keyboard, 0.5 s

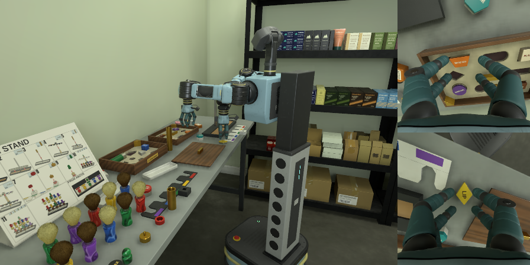R 143 502 1518, 0 100 0, -2 0 -100, 29, tips 19 -23 131, 19 22 131, -19 22 131, -19 -22 131. L -77 469 1679, 0 100 1, -57 0 -82, 48, tips 19 31 131, 19 -33 131, -19 -31 131, -19 31 131. Base. Camera 553, 0 30 95, 100 1 0

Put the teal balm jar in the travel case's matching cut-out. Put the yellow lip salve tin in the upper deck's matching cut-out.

R> x1 L> d41 f8 s42 e20 x8 thumb 0 -1 1 index 0 1 1 middle 0 1 0
